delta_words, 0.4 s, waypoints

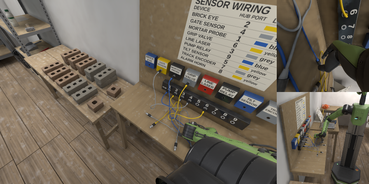R 415 706 286, 56 70 -44, 65 -4 76, 15, tips 15 26 124, 15 68 126, 7 43 74, -10 40 66. Base. Head -34 46. Camera 1555, 0 72 70, 100 0 0

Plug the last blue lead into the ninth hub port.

R right 5 down 18 near 4 tipleft 2 close 1t500500500i500500500m500500500r500500500 B500500500
